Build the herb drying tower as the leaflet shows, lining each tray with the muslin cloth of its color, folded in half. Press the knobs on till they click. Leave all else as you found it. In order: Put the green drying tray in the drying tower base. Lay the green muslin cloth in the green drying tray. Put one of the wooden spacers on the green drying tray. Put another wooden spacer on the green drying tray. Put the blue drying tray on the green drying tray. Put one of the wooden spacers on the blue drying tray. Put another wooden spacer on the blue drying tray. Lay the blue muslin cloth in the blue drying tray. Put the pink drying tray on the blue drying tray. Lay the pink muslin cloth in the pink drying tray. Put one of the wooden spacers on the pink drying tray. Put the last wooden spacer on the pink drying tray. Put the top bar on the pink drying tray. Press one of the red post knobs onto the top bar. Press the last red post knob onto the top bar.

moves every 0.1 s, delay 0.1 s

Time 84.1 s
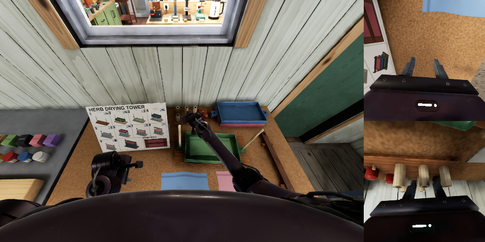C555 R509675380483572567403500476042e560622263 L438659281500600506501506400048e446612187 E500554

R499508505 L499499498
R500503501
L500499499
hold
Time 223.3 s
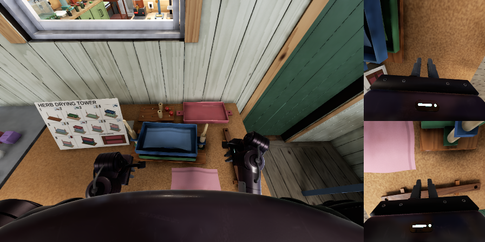C555 R558659300481598505500495600016e548624212 L442658280500600506501506400016e446612187 E500554

R508504530498499503500
R509504534498498504500
R508505536498499504500
R506505537499499503500
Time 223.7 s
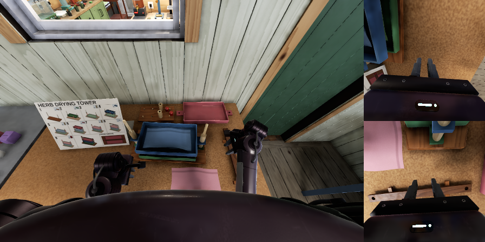C555 R561660314476597501498499600036e548627229 L442658280500600506501506400016e446612187 E500554

R503505537
R500506537500500500500
R498507537
R497507538
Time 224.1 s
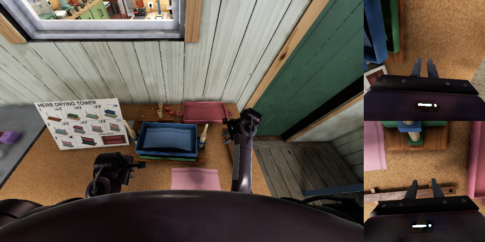C555 R562663331474596499498501600036e550627246 L441658280500600506501506400016e446612187 E500554

R496506537
R495505536
R491505535
R486504533
